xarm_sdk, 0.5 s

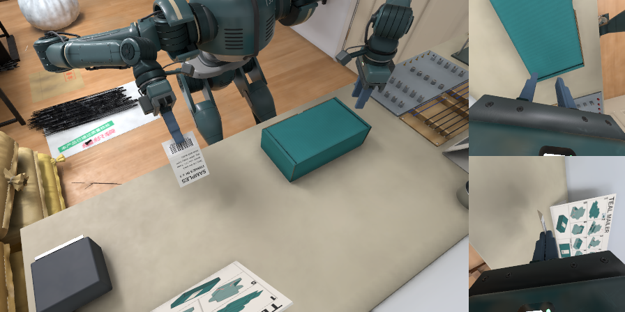R 391 -359 189, 78 1 -63, 63 1 78, 0. L 481 120 161, 0 0 -100, -82 57 0, 36. Base. Camera 819 -449 666, -53 29 -80, 50 87 -1
right.set_servo_cartesian([391.4, -359.4, 189.0, 129.0, 0.2, 90.6])
right.set_gripper_position(0)
left.set_servo_cartesian([481.0, 120.5, 161.0, 180.0, 0.0, -124.7])
left.set_gripper_position(280)
base.move(0.0, 0.0, 0.0)

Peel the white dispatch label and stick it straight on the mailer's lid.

right.set_servo_cartesian([441.0, -246.9, 190.9, 130.0, 0.0, 90.6])
left.set_servo_cartesian([481.3, 120.1, 161.0, 180.0, 0.1, -124.6])
